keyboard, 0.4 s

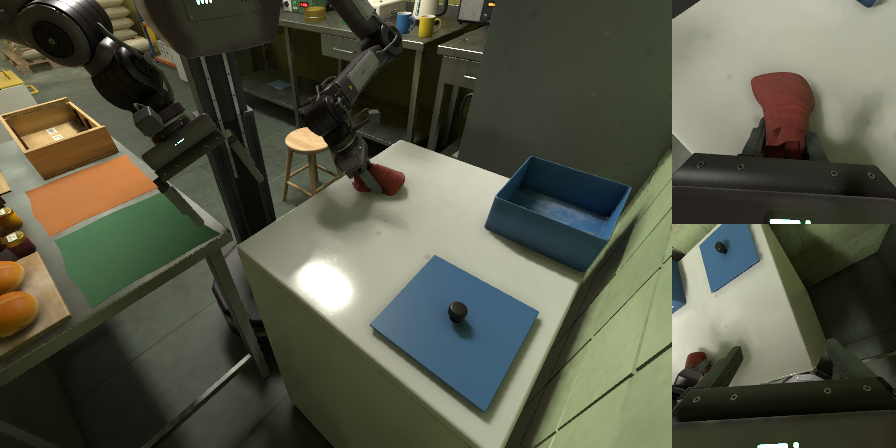R -191 318 428, 49 85 -19, -80 34 -50, 110. L 82 463 659, 57 82 -5, -9 0 -100, 37. Base. Camera 478, -3 67 74, 100 4 0

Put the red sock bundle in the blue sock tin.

L> d15 r38 s7 e1 x1
